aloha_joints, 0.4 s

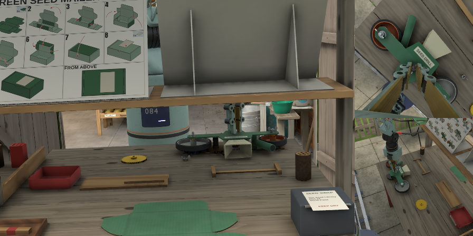R joints -30 41 124 -1 15 172, 570 314 938, 0 0 -100, 63 -77 0, 15. Torso joints 231. Camera 2398 171 1363, -98 -3 -21, -2 100 -5
[-0.528, 0.717, 2.168, -0.013, 0.254, 2.997, 0.08, 0.231]

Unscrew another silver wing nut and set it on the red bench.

[-0.527, 0.717, 2.168, -0.004, 0.253, 2.490, 0.01, 0.231]
